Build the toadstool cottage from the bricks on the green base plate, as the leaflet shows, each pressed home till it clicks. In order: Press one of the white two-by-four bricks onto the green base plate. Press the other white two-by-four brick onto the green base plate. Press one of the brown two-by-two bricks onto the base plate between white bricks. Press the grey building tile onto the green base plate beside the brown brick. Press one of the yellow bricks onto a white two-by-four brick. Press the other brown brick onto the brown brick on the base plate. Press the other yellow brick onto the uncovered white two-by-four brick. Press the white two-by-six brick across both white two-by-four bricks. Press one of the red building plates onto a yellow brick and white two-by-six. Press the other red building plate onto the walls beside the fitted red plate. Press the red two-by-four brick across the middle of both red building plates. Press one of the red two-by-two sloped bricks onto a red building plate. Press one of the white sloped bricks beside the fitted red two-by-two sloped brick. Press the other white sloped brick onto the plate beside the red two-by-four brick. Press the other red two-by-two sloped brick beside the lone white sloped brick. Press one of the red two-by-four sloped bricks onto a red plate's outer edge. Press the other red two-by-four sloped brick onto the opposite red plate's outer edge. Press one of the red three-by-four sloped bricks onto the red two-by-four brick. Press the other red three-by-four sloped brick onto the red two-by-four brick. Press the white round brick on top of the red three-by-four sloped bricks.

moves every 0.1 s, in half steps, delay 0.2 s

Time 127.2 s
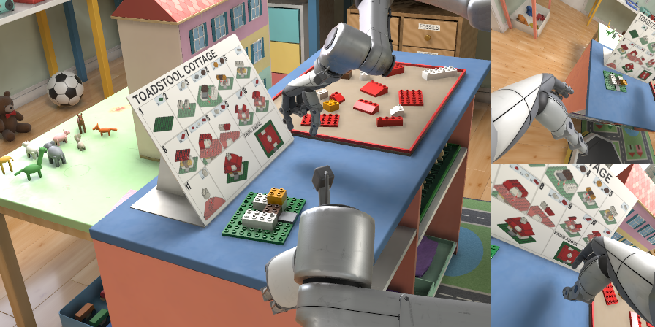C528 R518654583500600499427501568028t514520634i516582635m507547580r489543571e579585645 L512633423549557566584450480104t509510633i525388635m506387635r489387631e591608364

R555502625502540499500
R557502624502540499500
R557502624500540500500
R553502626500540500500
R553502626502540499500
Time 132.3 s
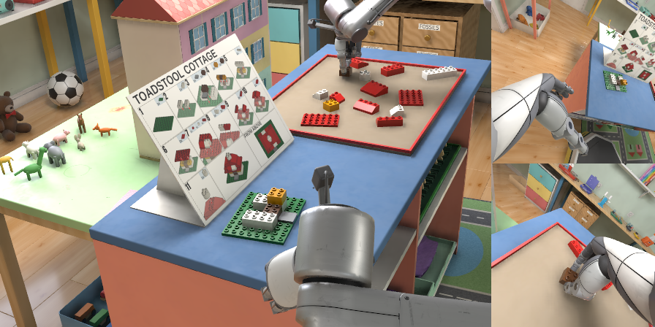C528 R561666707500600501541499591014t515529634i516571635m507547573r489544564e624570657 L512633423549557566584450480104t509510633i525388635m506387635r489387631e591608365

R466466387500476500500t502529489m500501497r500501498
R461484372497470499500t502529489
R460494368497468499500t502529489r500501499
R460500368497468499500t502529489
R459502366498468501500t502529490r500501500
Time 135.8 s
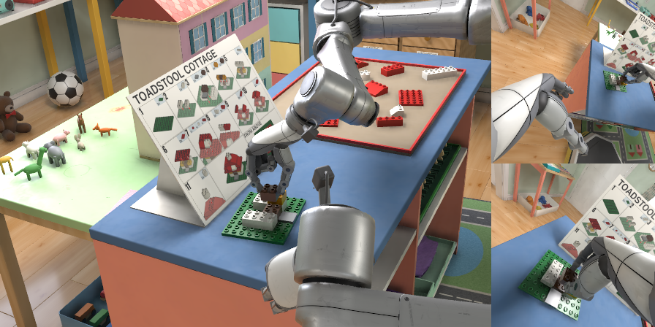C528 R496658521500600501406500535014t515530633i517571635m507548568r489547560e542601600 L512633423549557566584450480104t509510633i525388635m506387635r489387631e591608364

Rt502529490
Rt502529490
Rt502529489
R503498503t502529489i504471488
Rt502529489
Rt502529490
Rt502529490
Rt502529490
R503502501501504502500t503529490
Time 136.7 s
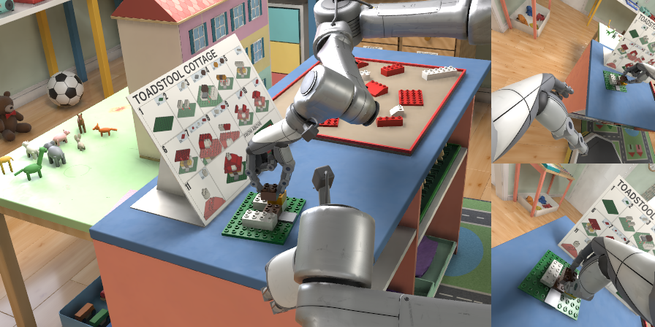C528 R497657522500600501406500535014t515530633i519571635m507548568r489547560e543600601 L512633423549557566584450480104t509510633i525388635m506387635r489387631e591608364

R504502501501510504500t503529490
R504506501501510504500t503529490
R503510501t503529489
R501518504t503529489
R503524503t503529489
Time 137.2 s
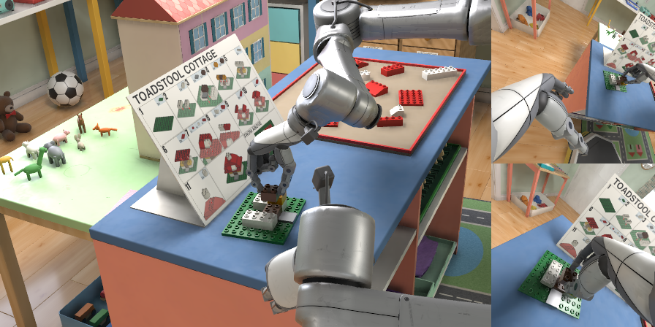C528 R497658521498600501408498540014t515530634i519571635m507548568r489547560e542601599 L512633423549557566584450480104t509510633i525388635m506387635r489387631e591608364

R503524503t504529490
R504518505t504529490e497504491
R504512505t504529490
Rt504529490
Rt504529490
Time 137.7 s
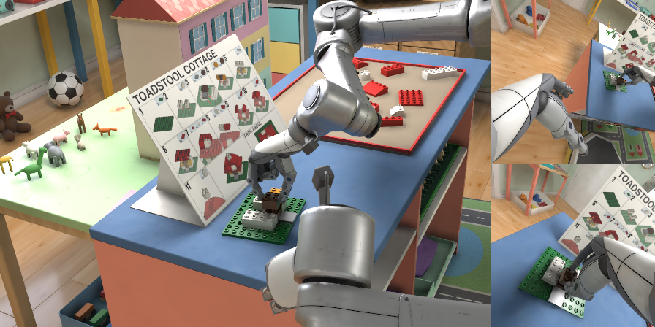C528 R497663522498600502408498540014t515530634i519571635m507548568r489547560e542604599 L512633423549557566584450480104t509510633i525388635m506387635r489387631e591608364

R501502502
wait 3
R501504504498504501500
R501506504498506501500
R501508502
R503508501
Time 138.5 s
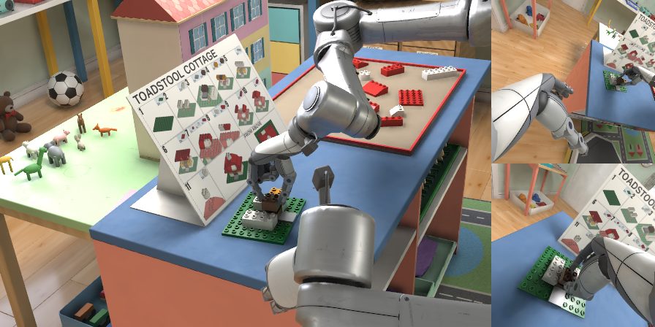C528 R497664522498600501409498542014t515530634i519571635m507548568r489547560e542604599 L512633423549557566584450480104t509510633i525388635m506387635r489387631e591608364

R503512501
R503516501
R503522501
R503526501
R503526501501500497500t503529490
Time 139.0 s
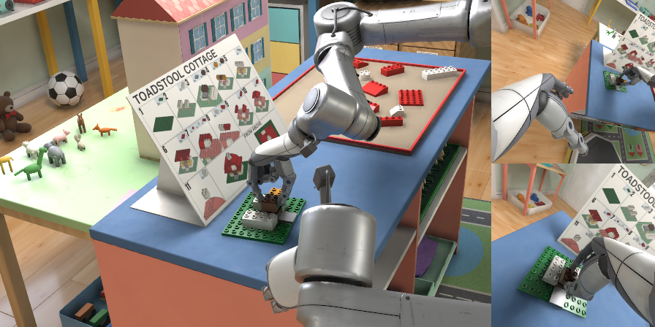C528 R497664522497600501410497543014t515530633i519571635m507548568r489547560e542605599 L512633423549557566584450480104t509510633i525388635m506387635r489387631e591608364

Rt503529490
Rt503529490
Rt503529490
R503522503t503529490
R503512503t503529490
R503502503t503529490
R503500501t503529490
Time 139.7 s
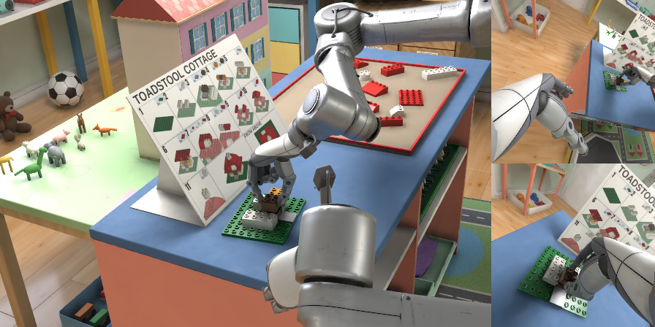C528 R497664522498600501410498543014t515530633i519571635m507548568r489547560e542605598 L512633423549557566584450480104t509510633i525388635m506387635r489387631e591609365

R503498501t503529490
R503496501t503529489
R503496503t503529489
Rt503529489
Rt503529490
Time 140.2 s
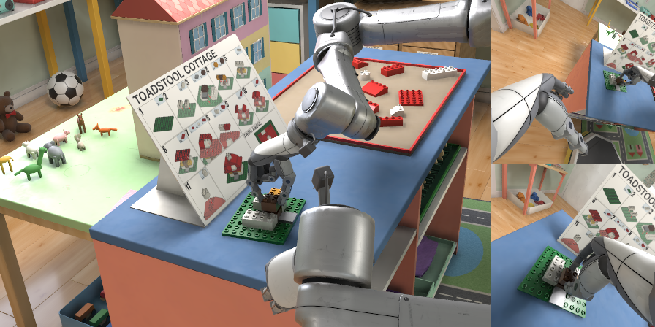C528 R497664522499600501410498543014t515529634i519570635m507548568r489547560e542605599 L512633423549557566584450480104t509510633i525388635m506387635r489387631e591608364

Rt503529490
Rt503530490
R503502501t503530489
R503504501t503530489
R503506501t503530489
R503506501t503530489
R503506501t503530489
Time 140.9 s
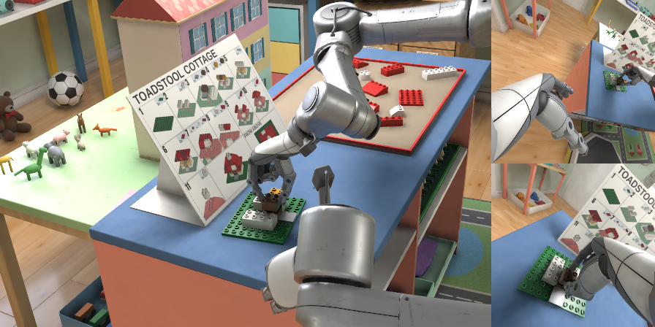C528 R497664522499600501410498543014t515529634i519570635m507548568r489547560e542605599 L512633423549557566584450480104t509510633i525388635m506387635r489387631e591608364

Rt503530489
R501506504t503530489
R501510504t503530490
R503514501t503530490
R503520501t503530490
R501524504t503530490
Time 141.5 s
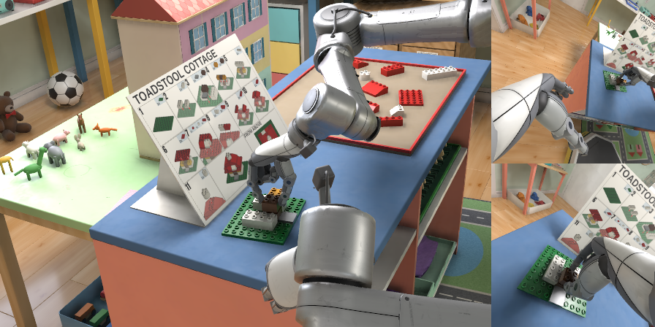C528 R497664522498600501410498543014t515529634i519570635m507548568r489547560e542605599 L512633423549557566584450480104t509510633i525388635m506387635r489387631e591608364

Rt503530489
Rt503530490
Rt503529490
Rt503529490
Rt502523493i501478492
R501512504t501508498i500492498
R503506503t500499500i501500500
R503504503i501501500
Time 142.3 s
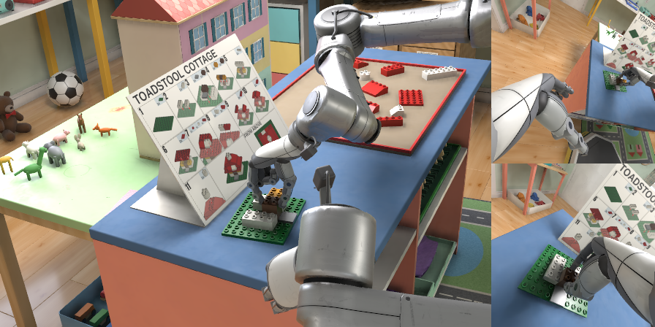C528 R497665522498600501410498543014t515529634i518570635m507548568r489547560e542606598 L512633423549557566584450480104t509510633i525388635m506387635r489387631e591609365

R503502503
Rt500499500i500501500
Rt499498500i500502500
R501500502t499494500i500506500m500499503r500499503
Ri498507500m500499506r500499506
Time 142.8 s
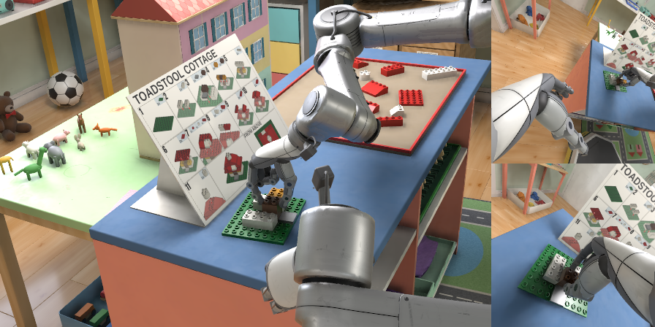C528 R497665522499600501410498543018t515526634i519573635m507548568r489547560e542606599 L512633423549557566584450480104t509510633i525388635m506387635r489387631e591608364

Rt500497500i498504500m500500506r500499506
Ri498501500m499500507r500499506
R503486501m499500506r500498505e494486489
R503462501e492470490
R506448519t500498500i500502500m500500502r500499502
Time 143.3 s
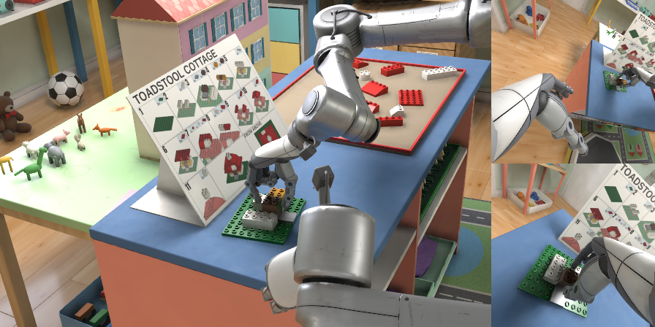C528 R497665522499600501410498543026t514522634i517579635m507547577r489545568e542606599 L512633423549557566584450480104t509510633i525388635m506387635r489387631e591608364

R513454552m500500501
R521468588500504500500
R530484614500510500500
R537492629499514498500e557484595
R542498631499516498500e562480591
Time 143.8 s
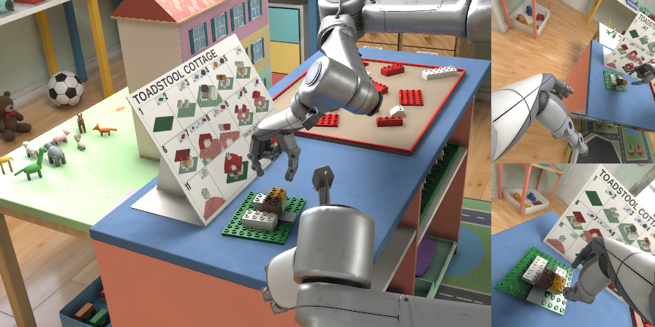C528 R500655534498600501410498544028t514520634i517581635m506547580r489543571e546599608 L512633423549557566584450480104t509510633i525388635m506387635r489387631e591609364

R546502630500518500500e567478587
R550504629500520500500i499500500
R554502629499520498500
R559502626499520498500
R561502625499522498500
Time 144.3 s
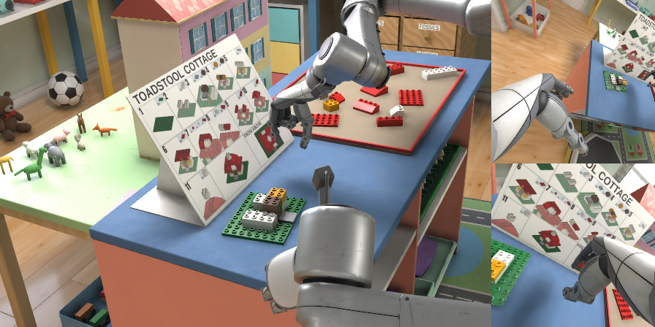C528 R511654567498600500418498558028t514520634i516581635m506547580r489543571e565594634 L512633423549557566584450480104t509510633i525388635m506387635r489387631e591608364

R561504623501522497500e595460557
R559502626501520497500e599452544
R559502626500520500500
R556502627500520500500
R552502628499520498500
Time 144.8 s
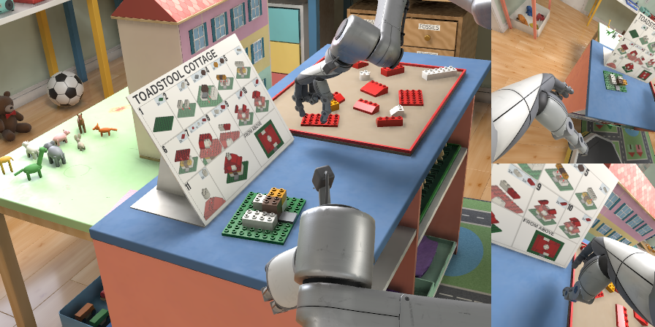C528 R526654600499600500430500572029t514520634i516581635m506547580r489543571e593584652 L512633423549557566584450480104t509510633i525388635m506387635r489387631e591608365

R546504630499520498500
R542506631500520500500
R538510624500516500500
R532514607500512500500
R523518587502510499500
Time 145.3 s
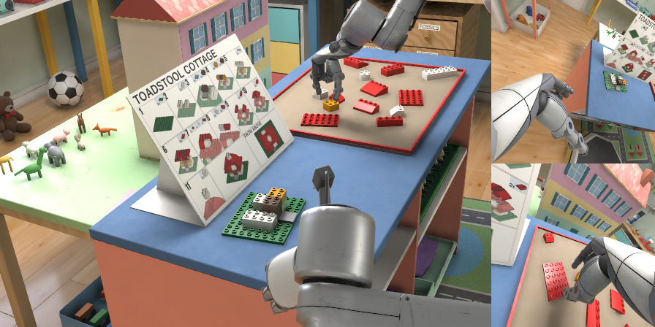C528 R538655633500600499444500583029t514520634i516581635m506547580r489543571e622569656 L512633423549557566584450480104t509510633i525388635m506387635r489387631e591609365

R517524562502508499500
R508526537
R506524517501502502500
R502518506
R503510501
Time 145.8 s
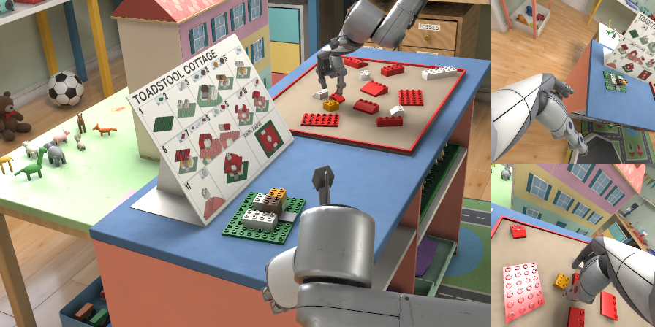C528 R543659650500600500449500586029t514520634i516581635m506547580r489543571e630564655 L512633423549557566584450480104t509510633i525388635m506387635r489387631e591609365

hold
hold
hold
R501518502499500498500
R501534504t500501500i500499500
R501540504t500504500i500496500
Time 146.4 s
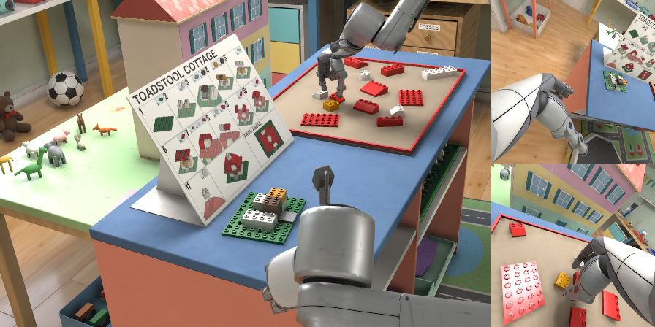C528 R543661650500600500450500586029t514520634i516581635m506547580r489543571e629565656 L512633423549557566584450480104t509510633i525388635m506387635r489387631e591609365

R503534501
R503524501t500504500i500496500
R503516501t500503500i500496500
R501510502t500503500i500496500
R501506502t501503500i500496500
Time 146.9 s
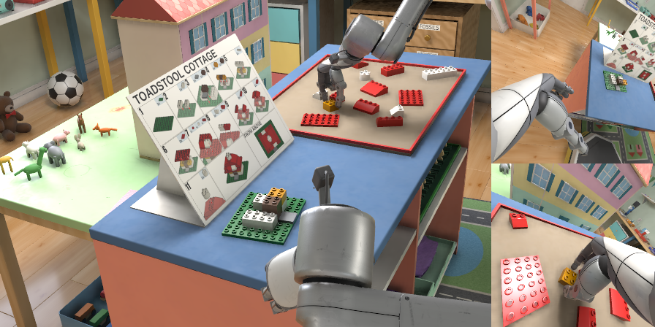C528 R543669650501600500450501586022t514524634i516578635m507547580r489543571e626569657 L512633423549557566584450480104t509510633i525388635m506387635r489387631e591609365

R503506501t501503500i500496500
Rt501503500i500496500
Rt501503500i500495500
Ri500495499
Rt501515496i502484495m500500498r500500498
Rt502526491i504474490m500500496r500500497
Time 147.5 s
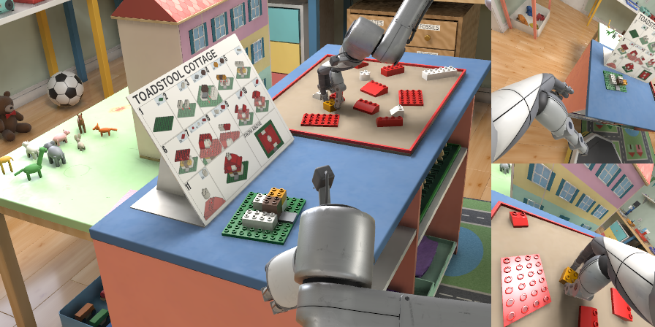C528 R543670650500600500449500586016t515528634i516573636m507547580r489543571e625569657 L512633423549557566584450480104t509510633i525388635m506387635r489387631e591609365

Rt503530489i505472489r500500497
Rt503530490i505472489m500500497r500500497
R501504502t502529490i503471489m500500497r500500497
Rt503529490i500471488m500500497r500500497
Rt503529489m500500497r500501497
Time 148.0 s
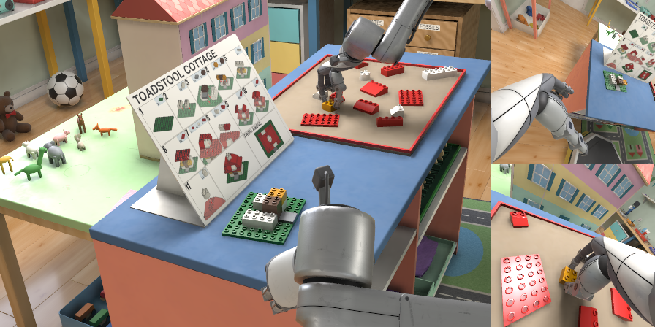C528 R543670650500600500450500586013t515530634i522570635m507547575r489544567e625569657 L512633423549557566584450480104t509510633i525388635m506387635r489387631e591609365

Rt503529489m500500497r500501497
Rt505529489i487474488m500500497r500501497
Ri485473487m500500497
R503494503500502500500t506529490i491471487m500501498r500501498
R503476501t507530489i500472488m500501498
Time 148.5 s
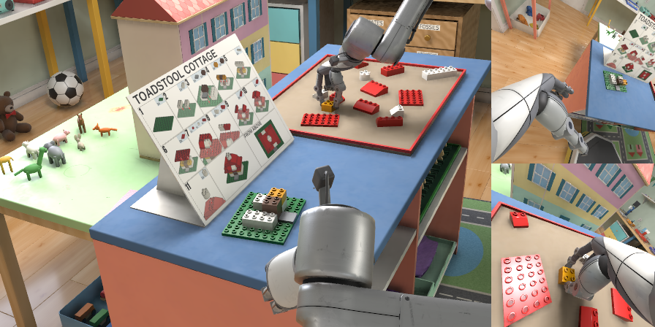C528 R543670650500600500449500586013t515530633i524570635m507547570r489545562e625569657 L512633423549557566584450480104t509510633i525388635m506387635r489387631e591609365

R498456488500498500500t508530489m500501499r500502499
R491444467500494500500t508530489i503473489
R481444439500492500500t508530489
R472456406500488500500t508530489
R465474385500484500500t508530489
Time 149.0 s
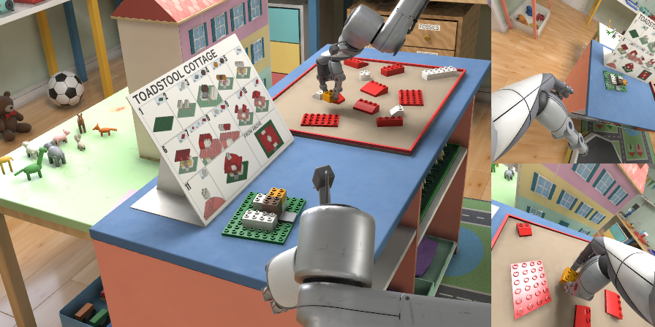C528 R541660645500600500448500585014t515529634i516571635m507548568r489547560e627566656 L512633423549557566584450480104t509510633i525388635m506387635r489387631e591609365

R463488377500484500500t508530489e407550500
R460496376499482498500t508530489
R460500376498482501500t508530489
R460504376498482501500t508530489
R460502376500480500500t508530489
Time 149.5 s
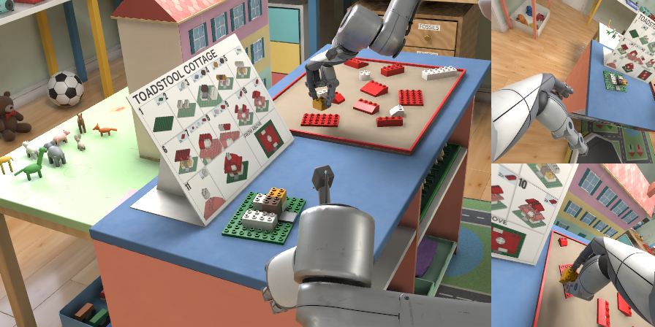C528 R532654614501600501436500577014t515529634i516571635m507548568r489547560e612574656 L512633423549557566584450480104t509510633i525388635m506387635r489387631e591608365

R458502377499478498500t508530489
R458504377498480501500t508530489e379548442
R456502377498480501500t508530489e381538430
R455502378498480501500t508530489e386536420
R455500378498480501500t507530489e393532416
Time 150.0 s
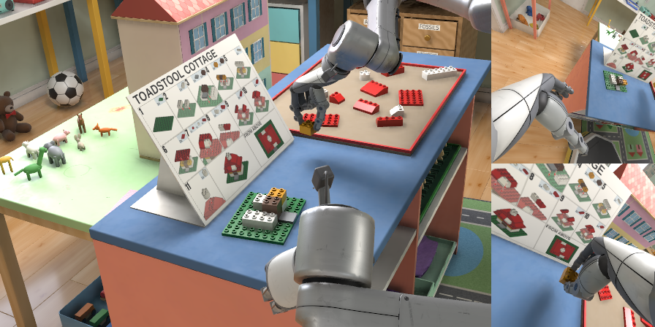C528 R521654582500600500424500565014t515529634i516571635m507548568r489547560e583588647 L512633423549557566584450480104t509510633i525388635m506387635r489387631e591608365

R455502380498480501500t507530489e402528409
R453502381500480500500t507530489e407524400
R451500379498480501500t507530489e416522395
R453502379499482503500e427520396
R451502381499482503500e433512390
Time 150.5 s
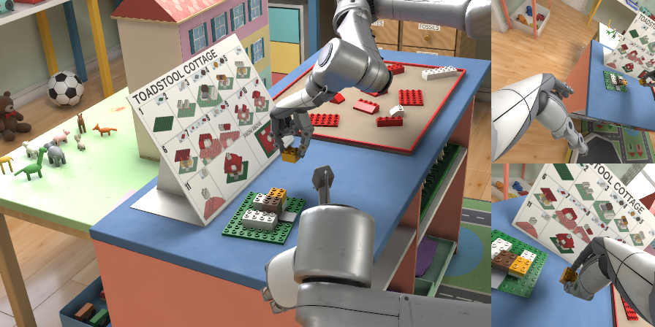C528 R508654549501600501414501550014t515529634i516571635m507548568r489547560e558595626 L512633423549557566584450480104t509510633i525388635m506387635r489387631e591608365

R455506391499484503500e446514398
R459506404498488501500e459514408
R468508424496490501500e467510420
R478512446
R485510467499496503500
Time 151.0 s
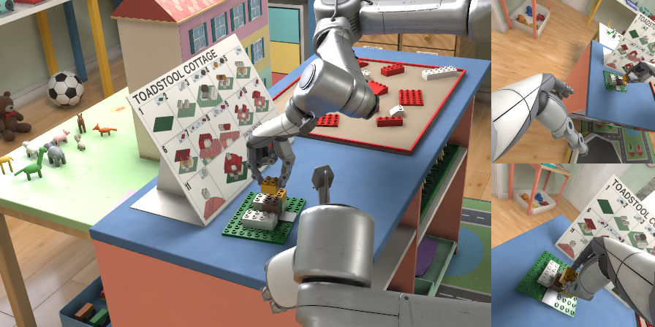C528 R496655520502600501408501538014t515529634i516571635m507548568r489547560e542598601 L512633423549557566584450480104t509510633i525388635m506387635r489387631e591607364

R493512485
R499514498
R501512504
R501506504498500501500
hold
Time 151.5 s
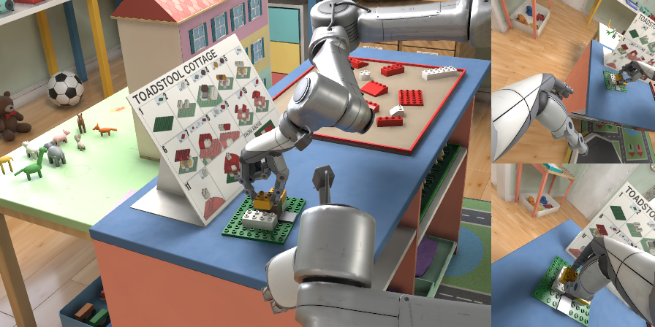C528 R493658514501600500407500536014t515529634i516571635m507548568r489547560e540600593 L512633423549557566584450480104t509510633i525388635m506387635r489387631e591609364

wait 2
R505502503
R507504502
R507506502
R505510503
R503518501
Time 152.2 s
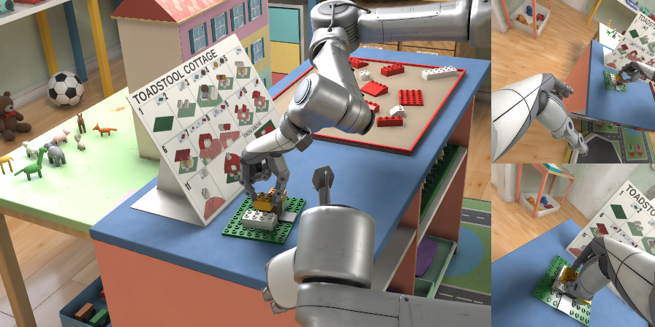C528 R494658514500600500407501536014t515529634i516571635m507548568r489547560e540601593 L512633423549557566584450480104t509510633i525388635m506387635r489387631e591609364

R501524502
R501520504
R502514506
R504508505
R504506505
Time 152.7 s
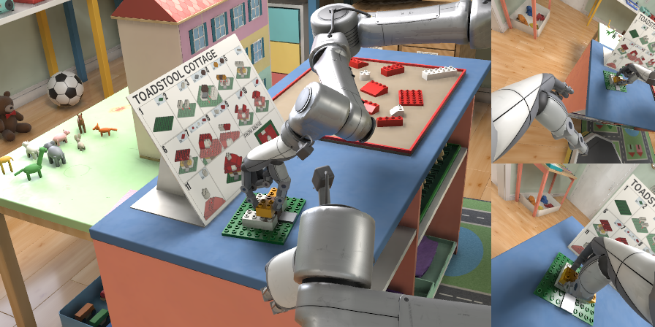C528 R494662514501600500407501536014t515529634i516571635m507548568r489547560e540604593 L512633423549557566584450480104t509510633i525388635m506387635r489387631e591609364

hold
hold
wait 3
R503498501
hold
hold
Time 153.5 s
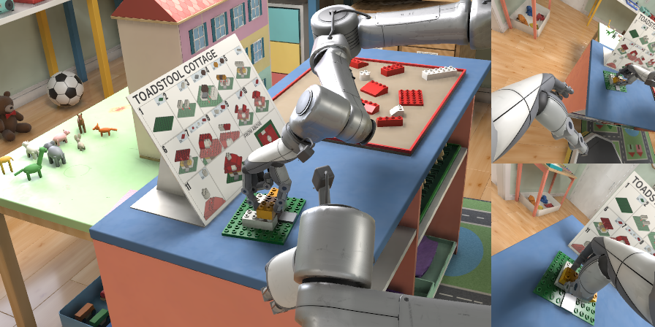C528 R494664514501600500407501536014t515529634i516571635m507548568r489547560e540605594 L512633423549557566584450480104t509510633i525388635m506387635r489387631e591609364

hold
R501502502
R501504502
R503506501
R503508501
R503510501
R501512502
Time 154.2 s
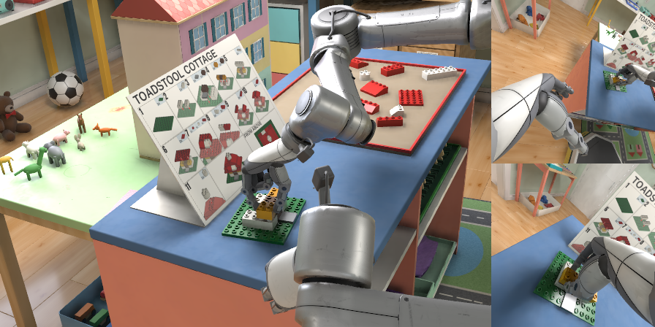C528 R494664514501600500407501536014t515529634i517571635m507548568r489547560e540605593 L512633423549557566584450480104t509510633i525388635m506387635r489387631e591609364

R501516504
R501520504
hold
hold
R503510501t504523493i503479493
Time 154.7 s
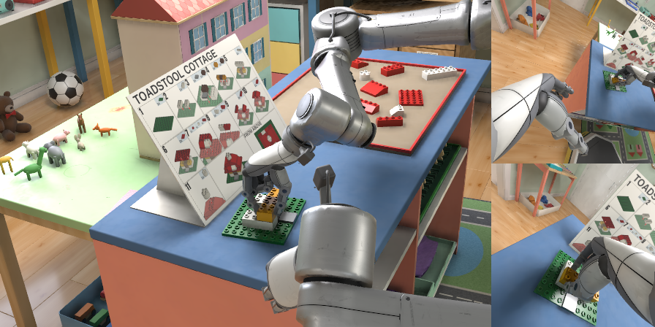C528 R494665514500600500407500536014t515530633i517571635m507548568r489547560e540606593 L512633423549557566584450480104t509510633i525388635m506387635r489387631e591609364

R503504501t501508498i501493498
R501502502t500499500i501500500
R501502504i501500500
Rt500499500
Ri500501500
Rt500498500i500503500
R503500501t499493500i499507500m500499504r500499503
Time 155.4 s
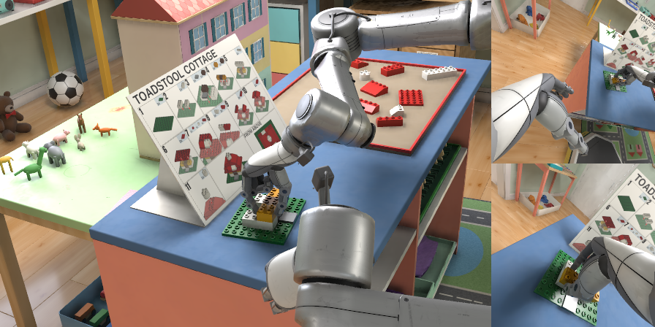C528 R494665514501600500407501536018t515527634i517573635m507548568r489547560e540606593 L512633423549557566584450480104t509510633i525388635m506387635r489387631e591609364

Rm500499507r500497506
R503498501t500497500m500498508r500497507
R503480501m500500507r500498507
R501454504t500499500i500501500m500500505e496470493
R510446528t499496500i500505500r500500503e501460515
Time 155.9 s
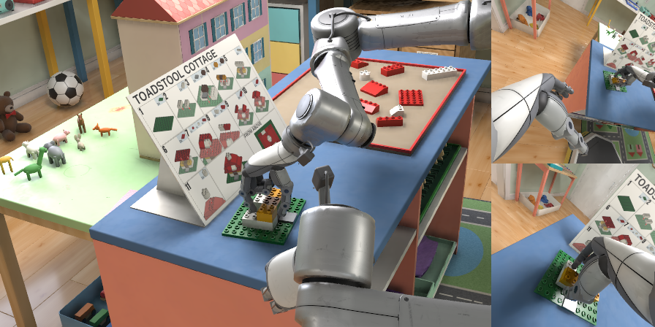C528 R494665514501600500407501536026t514521634i516580635m507546576r489544567e540606593 L512633423549557566584450480104t509510633i525388635m506387635r489387631e591609364

R520458559t499492500i500508500
R528476596500498500500t498490500i500510500m500500501
R534482619500494500500t498489500i500511500
R540494632500492500500t498489500i500511500e564480614
R542500631501492497500t498489500i500511500
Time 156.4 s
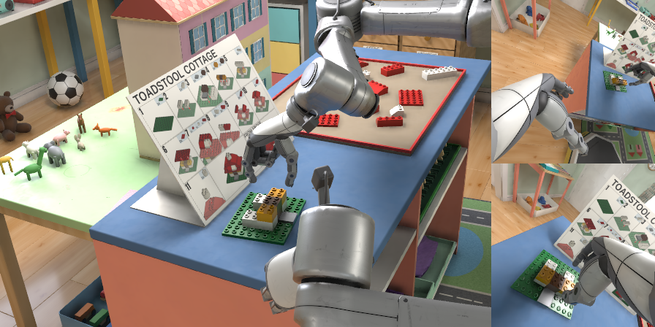C528 R498655528500600500406500535040t512512634i516590635m507547580r489544571e544599605 L511633423549557566584450480104t509510633i525388635m506387635r489387631e591610364

R542502631501492497500t498490500i500510500
R544504631499492498500t498490500i500510500
R546502630500492500500t499490499i501509499e605466591
R550500629500492500500i501506499e615460584
R554500628500492500500e621456571
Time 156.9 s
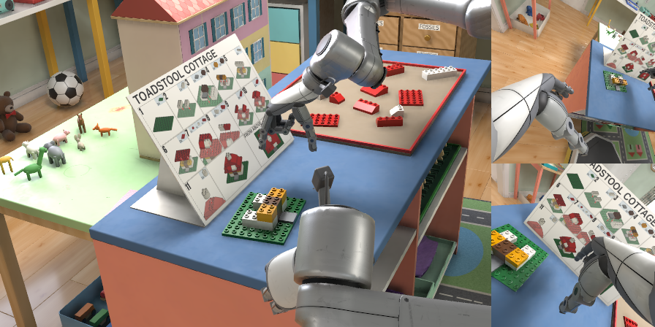C528 R509654562500600500404500527067t509495634i516608635m507547580r489544571e567593635 L512633423549557566584450480104t509510633i525388635m506387635r489387631e591609364

R556504627500490500500
R559502624500490500500
R562502622499490498500
R566502621499490498500
R569502618500490500500
